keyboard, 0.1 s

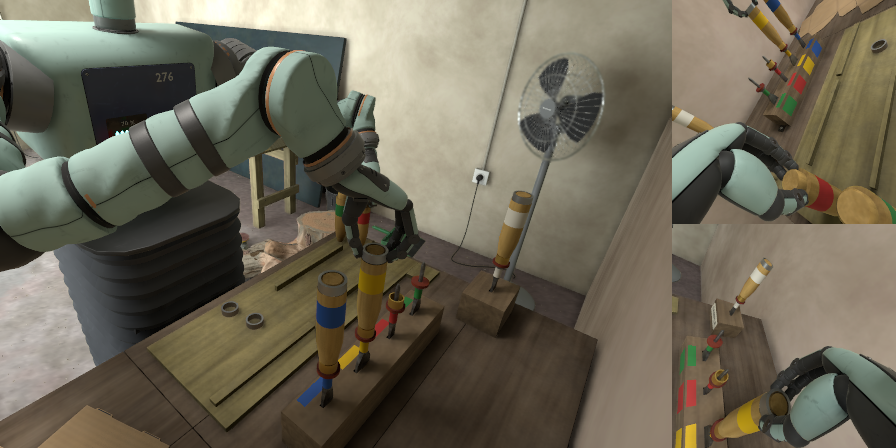R 58 242 379, 1 100 1, 100 -1 1, 23, tips 13 21 104, 21 56 105, 4 57 104. L 83 362 771, 0 100 0, -35 1 94, 18, tips 13 -23 104, 20 -52 106, 5 -55 105. Base. Camera 491, 2 48 88, 100 -5 0

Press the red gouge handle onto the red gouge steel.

R> f2 x15 thumb 0 1 -1 index -1 -1 0 middle 0 -1 -1 L> x15
